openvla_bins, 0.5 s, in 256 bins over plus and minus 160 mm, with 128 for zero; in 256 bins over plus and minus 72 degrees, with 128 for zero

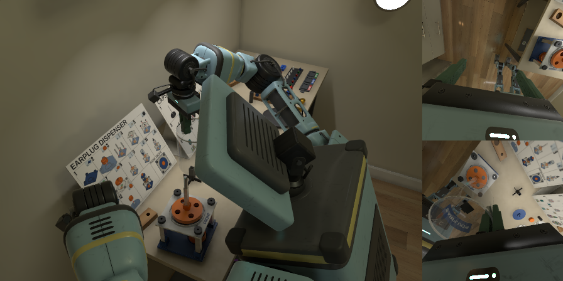R -75 -35 1050, 1 78 63, -58 -51 64, 3. L -204 273 758, 0 77 64, 42 -57 70, 110. Base. Camera 1048, 1 -78 -63

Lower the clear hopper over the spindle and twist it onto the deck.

97 153 97 128 109 112 0 128 128 128 128 128 128 255 128 128 128
